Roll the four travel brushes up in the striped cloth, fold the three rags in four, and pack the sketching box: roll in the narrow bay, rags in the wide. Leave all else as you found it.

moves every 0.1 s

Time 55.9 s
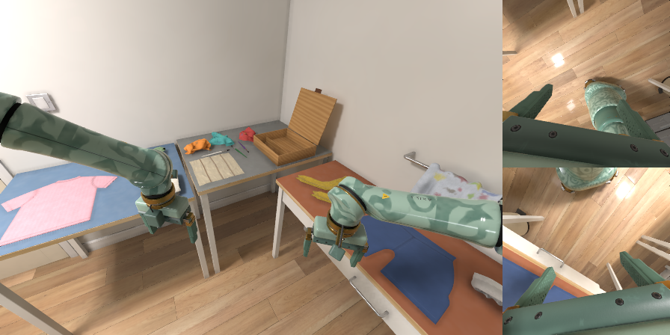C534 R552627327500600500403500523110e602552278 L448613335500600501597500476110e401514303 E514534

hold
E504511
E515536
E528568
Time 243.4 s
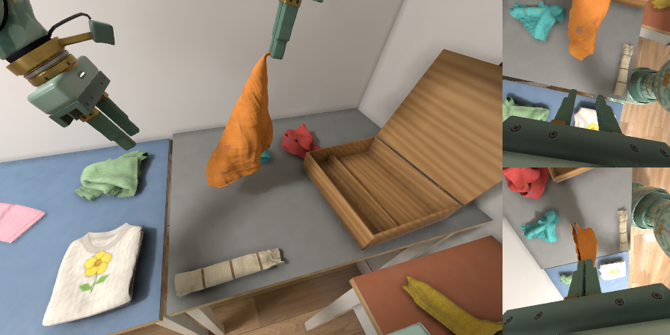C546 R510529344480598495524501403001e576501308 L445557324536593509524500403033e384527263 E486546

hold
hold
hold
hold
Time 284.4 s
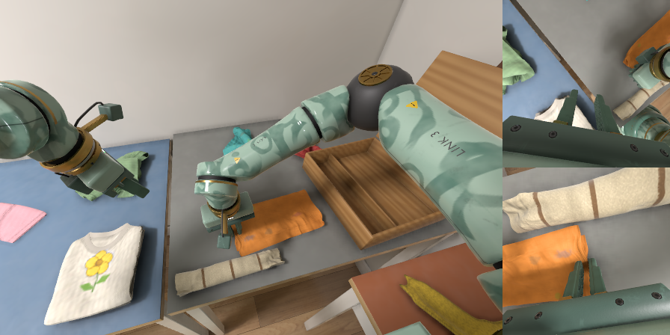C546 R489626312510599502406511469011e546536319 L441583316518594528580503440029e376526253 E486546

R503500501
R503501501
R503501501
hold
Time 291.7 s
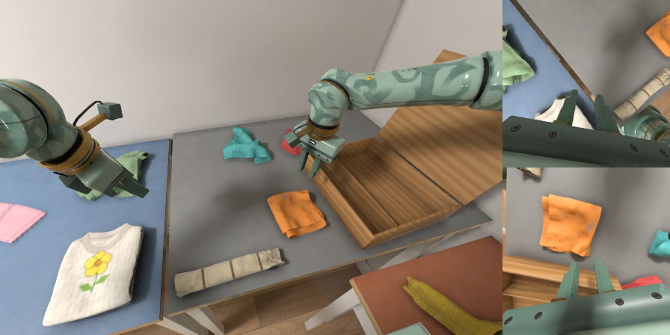C546 R536599343497600499434499575025e599525307 L441583315518594528580503440029e376526253 E486546

R489496512500538501500
R488497513501538500500
R487497514501538500500
R487497514501538500500
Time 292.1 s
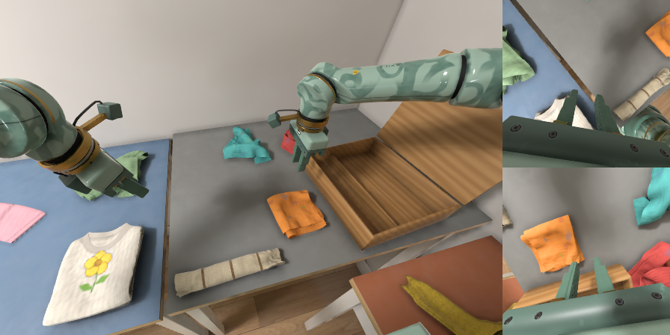C546 R531598348496600501483498599025e595526310 L441583315518594528580503440029e376526253 E486546

R487497513501538501500
R487498513500539501500
R487498513500538501500e484500507
R487499513501538500500
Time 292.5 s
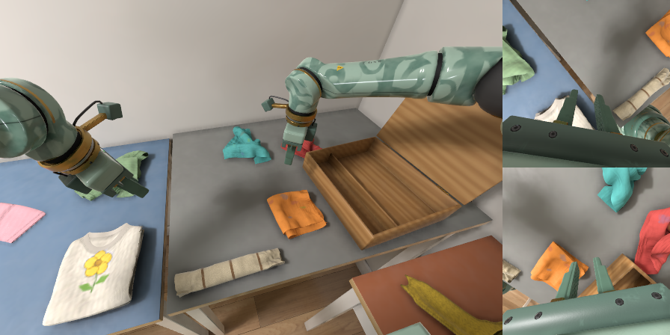C546 R526597354497600503538498593025e588527313 L441583315518594528580503440029e376526253 E486546

R487499512501538500500
R488499512501538501500
R489500512501536502500
R489501511500535502500
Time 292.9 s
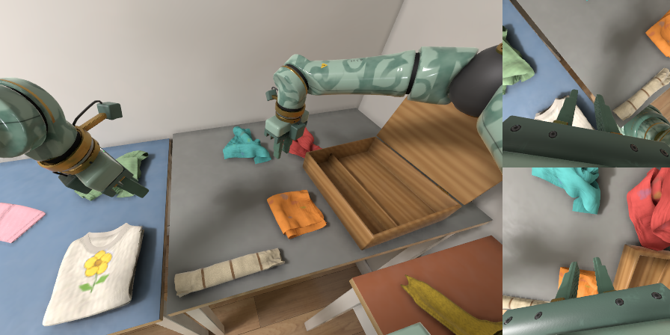C546 R521598359498600505580499560025e582528316 L441582315518594528580503440029e376526253 E486546

R488503511500534503500
R488504512501534503500
R489506511501534503500
R489506511501534503500
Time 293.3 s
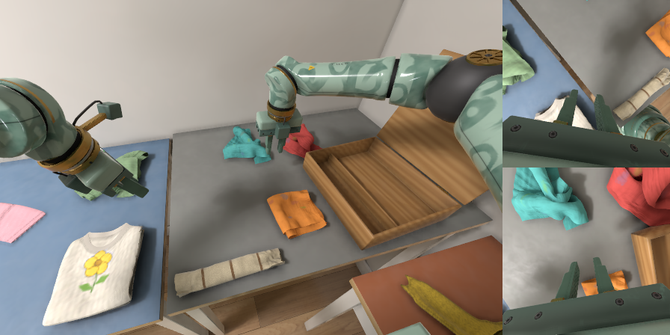C546 R516600364497600507599502515025e576532318 L441583315518594528580503440029e376526253 E486546

R489507510501534503500
R489508510501534503500
R490509510500533503500
R491509510500534502500
